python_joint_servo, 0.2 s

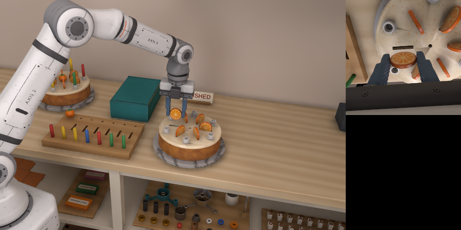R joints 30 33 85 0 62 -43, 574 -298 133, 0 1 -100, 22 -98 -1, 42. Torso joints 472. Base. Camera -398 -674 752, 80 32 -52, 39 -92 4
arm.servo_j([0.526, 0.579, 1.480, 0.005, 1.088, -0.747])
arm.gripper.move(0.042)
torso.move(0.472)
base.move(0.000, 0.000, 0.000)

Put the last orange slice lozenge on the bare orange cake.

arm.servo_j([0.526, 0.588, 1.490, 0.005, 1.068, -0.729])
arm.gripper.move(0.041)
